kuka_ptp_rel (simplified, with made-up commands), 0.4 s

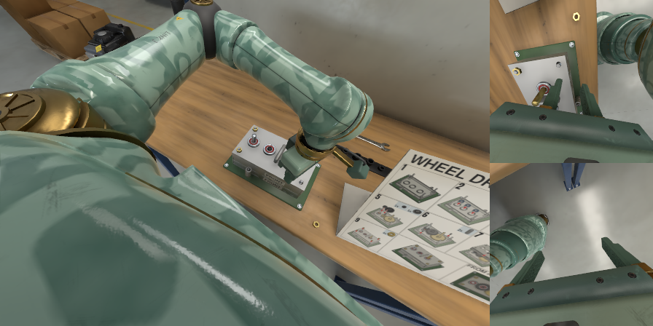R joints 170 38 108 132 30 10 -110, 120 -527 129, 0 -1 -100, 1 -100 1, 110. L joints 95 25 -95 126 119 -105 29, 328 63 164, 1 1 -100, -97 24 -1, 35. Torso joints 370. Base. Head 40 60. Camera 106 42 539, 38 32 -87, 64 -77 0

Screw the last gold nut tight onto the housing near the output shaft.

R: PTP_REL {A1 0.05, A2 0.06, A3 -0.02, A4 0.03, A5 0.03, A6 -0.12, A7 0.00}
L: PTP_REL {A1 -4.55, A2 -19.78, A3 -7.11, A4 -16.67, A5 -8.72, A6 8.14, A7 35.70}
